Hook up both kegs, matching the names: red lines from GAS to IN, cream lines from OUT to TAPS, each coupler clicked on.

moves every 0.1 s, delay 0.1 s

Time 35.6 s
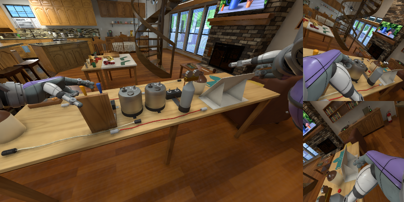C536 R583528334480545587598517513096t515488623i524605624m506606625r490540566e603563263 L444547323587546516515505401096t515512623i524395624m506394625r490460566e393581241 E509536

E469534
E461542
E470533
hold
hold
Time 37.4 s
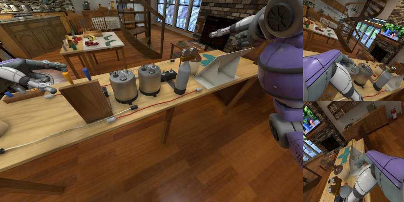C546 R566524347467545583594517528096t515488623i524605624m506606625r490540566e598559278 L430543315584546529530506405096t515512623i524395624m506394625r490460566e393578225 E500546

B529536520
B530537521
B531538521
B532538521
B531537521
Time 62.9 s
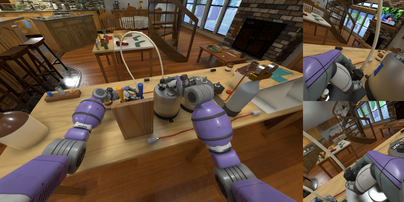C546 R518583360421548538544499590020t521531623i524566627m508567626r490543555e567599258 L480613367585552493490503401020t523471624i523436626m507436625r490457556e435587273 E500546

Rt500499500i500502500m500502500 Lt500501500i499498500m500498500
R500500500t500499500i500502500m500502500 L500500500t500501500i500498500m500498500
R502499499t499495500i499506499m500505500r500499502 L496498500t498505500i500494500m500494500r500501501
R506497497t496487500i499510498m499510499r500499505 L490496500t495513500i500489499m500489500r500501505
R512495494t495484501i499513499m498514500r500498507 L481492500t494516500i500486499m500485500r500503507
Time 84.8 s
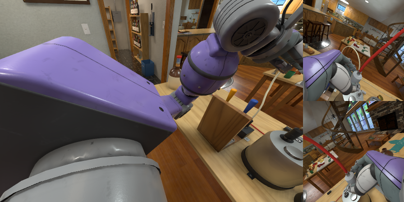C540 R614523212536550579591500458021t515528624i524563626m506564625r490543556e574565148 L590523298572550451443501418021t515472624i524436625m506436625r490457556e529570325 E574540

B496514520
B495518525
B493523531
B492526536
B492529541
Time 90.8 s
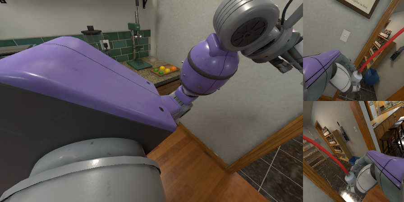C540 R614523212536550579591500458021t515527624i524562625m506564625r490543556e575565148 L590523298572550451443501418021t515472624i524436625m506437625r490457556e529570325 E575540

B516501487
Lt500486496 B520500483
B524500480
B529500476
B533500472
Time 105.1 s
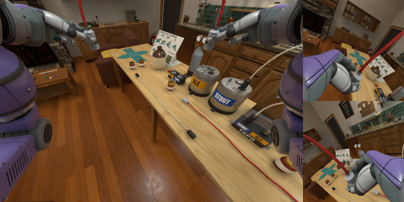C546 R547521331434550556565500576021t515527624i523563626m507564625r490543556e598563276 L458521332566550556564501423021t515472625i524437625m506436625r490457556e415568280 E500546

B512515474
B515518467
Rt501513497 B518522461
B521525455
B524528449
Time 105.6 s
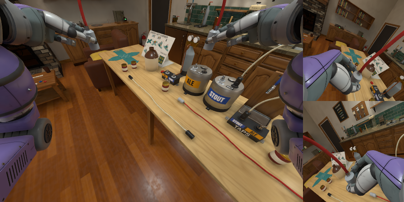C546 R547521331434550556565500576021t515527624i523563626m507564625r490543556e598563276 L458521332566550556564501423021t515472625i524437625m506436625r490457556e415568280 E500546

B525530445
B527533440
B528534437
B530536434
B532537432
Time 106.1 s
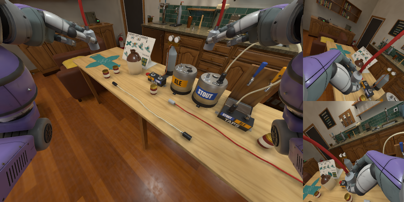C546 R547521331434550556565500576021t515527624i523563626m507564625r490543556e598563276 L458521332566550556564501423021t515472625i524437625m506436625r490457556e415568280 E500546

Lt503485495 B532537432
B532537431
B531536434
B531536433
B529534436
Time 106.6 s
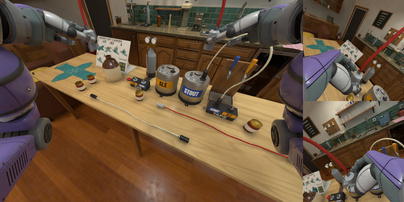C546 R547521331434550556565500576021t515527624i523563626m507564625r490543556e598563276 L458521332566550556564501423021t516472624i525436625m506436625r490457556e415568280 E500546

Lt500486496 B528533439
B525530445
B523528448
B521526453
B518523460
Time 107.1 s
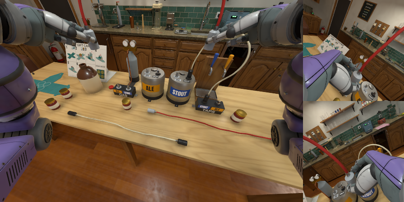C546 R547521331434550556565500576021t515527624i523563626m507564625r490543556e598563276 L458521332566550556564501423021t516472624i525436625m506436625r490457556e415568280 E500546

B515519467
B512515473
B509511479
B506507486
hold
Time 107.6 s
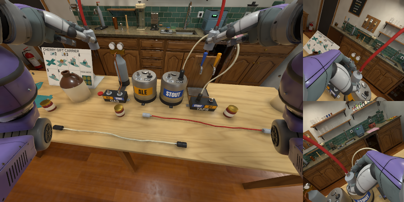C546 R547521331434550556565500576021t515527624i523563626m507564625r490543556e598563276 L458521332566550556564501423021t516472624i525436625m506436625r490457556e415568280 E500546

hold
hold
hold
hold
hold
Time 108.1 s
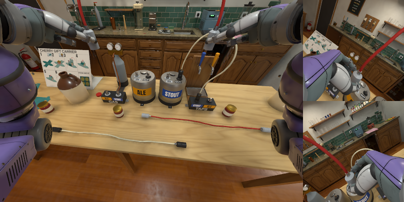C546 R547521331434550556565500576021t515527624i523563626m507564625r490543556e598563276 L458521332566550556564501423021t516472624i525436625m506436625r490457556e415568280 E500546

hold
hold
hold
hold
R499503503500502500500e502499499 L498505503e492502493
R497507507500504500500e504498498 L496513507500499500500e483504484
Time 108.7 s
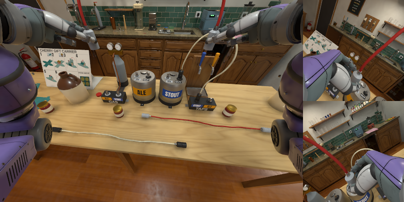C546 R547521332434550556565500576021t515527624i523563626m507564625r490543556e598563276 L458521332566550556564501423021t516472624i525436625m506436625r490457556e415568280 E500546

R493515514500508500500e502499499 L493525513500498501500e475509473
R490521521500511500500e494503503 L489536520500497501500e481518468
R488527527499514499500 L486545525500496501500e492527467
R487531531499516499500 L485552529500495501500e504534469
R486532533500517499500i499492497m499495498 L484555530500495501500e510534471
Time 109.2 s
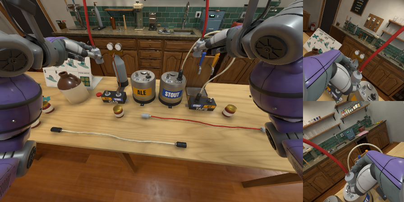C546 R543532343446551567578500562021t515527624i523563626m507564625r490543556e596564277 L452539342562551559568502427021t516472624i525436625m506436625r490457556e407575267 E500546

R486531532500517500500t502515496i499491497m499494498 L485553529501495501500e510527475
R485532532500518500500t503517495m499493498e465513513 L484555529501495501500
R485531531500517499500t503518495i499490497e463513512 L484554529500495501500
R485532531500517499500e464509511 L485554530500495501500
R486532532500517500500m500493497e464504512 L485554530500495501500
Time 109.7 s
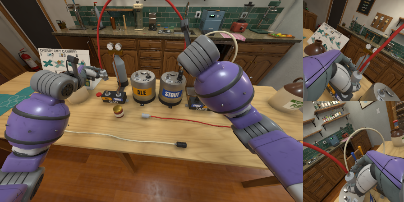C546 R537548360470552580594499535020t515528624i524562625m506563625r490543556e580570284 L444568358556552564574503433021t516472624i525436625m506436625r490457556e412588254 E500546

R487530532500517500500 L485552529501495501500
R488528529500516499500 L487548526501496501500
R490520521500512499500e475494509 L490535520500497500500
R493514514500507500500e485493507 L493523514500497500500
R498506507500503501500 L497510507t500486497i498508498m500508497
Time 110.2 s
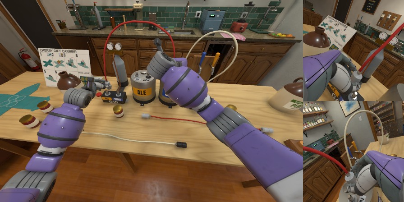C546 R531562375493552585600498509020t515528624i524562625m506563625r490543556e562571289 L436592371551553568578504438021t516472624i525436625m506436625r490457556e418594252 E500546

Rt502515496i498492497m500495498
R500499500500500500500t502512497i498493498m500496499
R500500500
hold
Rm499495498
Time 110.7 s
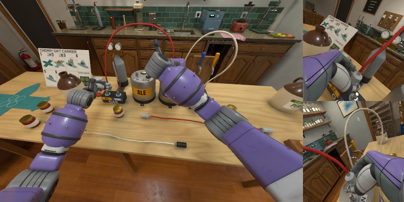C546 R531563376495552585600499507021t515528624i524563626m506564625r490543556e560570290 L436593372550553569579505439021t515472624i524437625m506437625r490457556e420594253 E500546

hold
hold
hold
hold
hold
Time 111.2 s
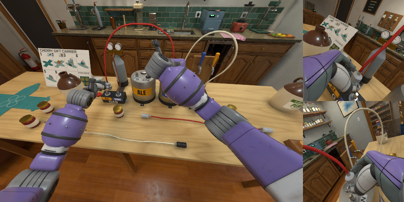C546 R531563376494552585600499507021t515528624i524563626m505564625r490543556e561570290 L436593372550553569579505439021t515472624i524437625m506437625r490457556e420594253 E500546

hold
hold
hold
hold
R498504508 L505505507
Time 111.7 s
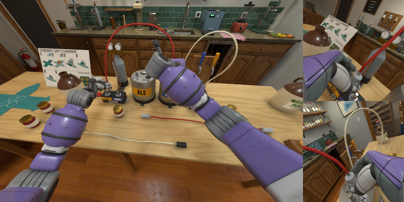C546 R531563376494552585600499507021t515528624i524563626m505564625r490543556e561570290 L436593372550553569579505439021t515472624i524437625m506437625r490457556e420594253 E500546

R497510517 L511510514500500499500
R496516524499500499500 L516516519500500498500
R495519525t501513497i499492497 L516519520500500498500
R496519518t501515496i499491497m500494498 L511520514
R498518508t501516496i499490497 L505519505
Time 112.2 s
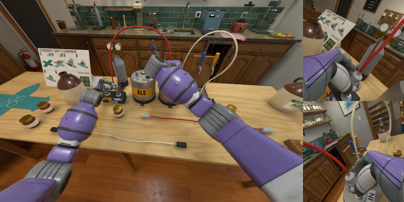C546 R529571386495553585600498507021t515528624i524563625m505564625r490543556e555568291 L442600380552552568579503439021t515472624i524437625m506437625r490457556e427595258 E500546

R499516501t502515496i499491497 L501517500
R500512499t502512497i499493498m500495498 L500512500
R501510500e502501499 L500509500
R501507500 L500507500
R500503500
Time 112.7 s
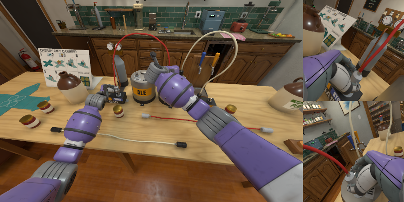C546 R529578387495553585600498507021t515528624i524562625m506564625r490543556e554570290 L443608381552552568579503439021t515472624i524437625m506437625r490457556e430596258 E500546

hold
hold
hold
Rt501513497i499492498
R500501500t501515496m500494498
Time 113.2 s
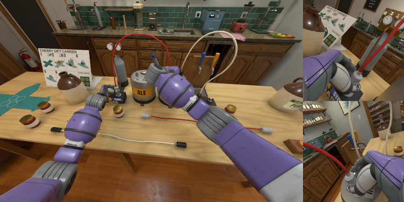C546 R529578387495553585600498507021t515527624i524562625m506564625r490543556e554570290 L443608381552551569579503439021t516472625i524437625m506437625r490457556e430596258 E500546

Rt501517495i498491497
R500502500t502524492i497487495m500490496 L500502500t502479493i499510497m499510496
R500504500t504535486i496481493m499484493r500500501 L500505500t503467486i498516494m499515493
R499508501t504537484i497479492m499483492 L501508500t503464484i498517493m499517492
R498512501t504538483m499482491 L502512499t502464484i497519493m499518492
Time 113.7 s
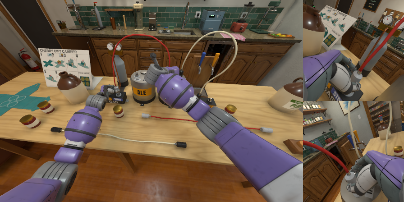C546 R529579387495553585600498507019t516529624i524563625m506563625r490543556e554571290 L443609381552551569579503439019t517471624i524436625m506437625r490457556e430596258 E500546

R497516501t503537483i496478491m500482492r500500499 L502517499
R496517501 L503521499e501502498
R496519501 L503521499e501503498
R495521502t502537483i495479492 L504522499t502464483m501519491
R495521502 L504523499
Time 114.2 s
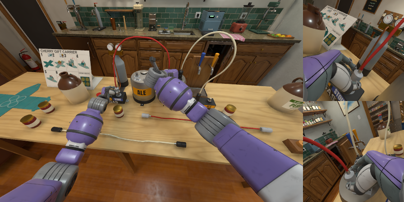C546 R528582388495551586600497507018t519531624i526563626m507564625r490543555e553572290 L443611381551549570579505439018t520469624i526435625m504436625r490457556e430597259 E500546

R496518501 L504522499
R496518502 L504522500
hold
R497513503 L504518500
R499507502 L503509501496500499500
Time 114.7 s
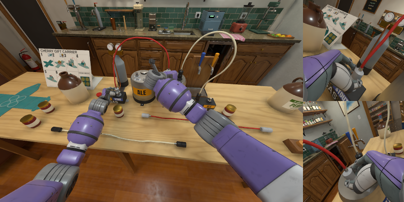C546 R528584388495551586600497507017t524534623i526565626m507566626r490543555e552573290 L443613381551550570579505439018t524467623i526434626m504435625r490457556e431597258 E500546

R500503502 L502505502
L502505501
R499504502
L502506501
hold
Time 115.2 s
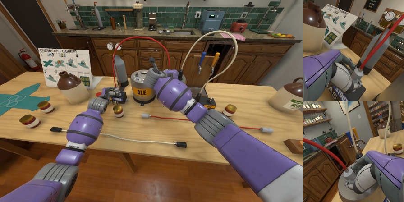C546 R528583387495553585600497507017t523533623i526564626m506566626r490543555e553573290 L443613380551551569579503439018t522468623i526434626m504436625r490457556e431597258 E500546

hold
R499503501t498523491i496485495m499486495 L501504501t499477491i497514496m501513495
R500502500500500500500t500506498i499496499m500496499 L500502500500500500500t500494498i499503499m500503499
R500501500t500499500i500501500m500501500 L500501500t500501500i500499500m500499500
Rt500499500i501502500 L500500500t500501500i500499500m500499500
Rt499499500i500502500m500502500 Lt499501500i500498500m500498500
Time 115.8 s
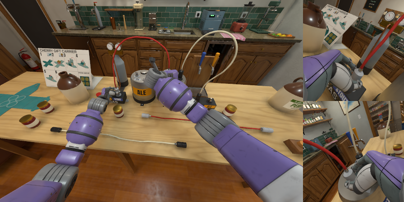C546 R528583387495553585600497507020t523531624i525565627m506567626r490543555e553573289 L443613380551551569579504439021t523469623i526433626m504434625r490457556e431597257 E500546

R500500500t500499500m500502500 Lt499502500i500498500m500498500
R500498496t497493500i499507499m500506500r500499503 L498498497t498507500i500494500m500493500r500501502
R500496491t494486500i499512498m500512499r500499505 L495496493t495514501i499490500m501488500r500502506
R501493482t494483501i498517498m500515500r500499506e511504496 L489493485t494516501i498487500m502486500r500503507
R502491473t495487500i499511499m500510499r500499506e516506494 L484492478m502491500r500502506
